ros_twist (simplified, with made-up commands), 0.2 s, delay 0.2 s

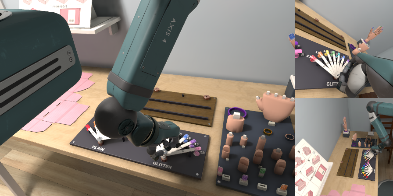R 298 -142 843, 2 -1 -100, 83 -56 3, 3, tips 18 33 107, 18 59 108, 6 44 68. Base. Camera -45 -256 1273, 76 33 -56, 34 -93 -9

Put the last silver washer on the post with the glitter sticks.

twist: {linear: {x: 0.000, y: 0.000, z: -0.009}, angular: {x: 0.00, y: 0.00, z: 0.00}}
gripper: {position: 0.000}
thumb: {thumb_x: 0.000, thumb_y: 0.000, thumb_z: 0.000}
index: {index_x: 0.000, index_y: 0.000, index_z: 0.000}
middle: {middle_x: 0.000, middle_y: 0.000, middle_z: 0.000}
cmd_vel: {linear: {x: 0.000, y: 0.000}, angular: {z: 0.00}}
